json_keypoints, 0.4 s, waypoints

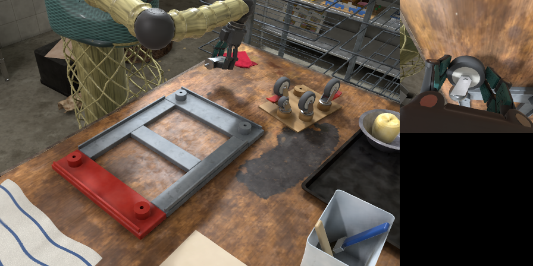R 569 -41 104, -17 -24 -96, 85 -52 -2, 73. Base. Camera 1150 -1323 876, -36 69 -63, 87 49 4
{"arm": {"points": [588.5, -12.7, 219.2, 529.0, -16.9, 105.2, 608.1, -65.0, 103.4]}, "base": [0.0, 0.0, 0.000]}

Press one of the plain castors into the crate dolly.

{"arm": {"points": [562.3, -11.9, 268.4, 545.0, -13.7, 142.6, 596.6, -75.2, 163.8]}, "base": [-0.1, 0.0, 0.000]}
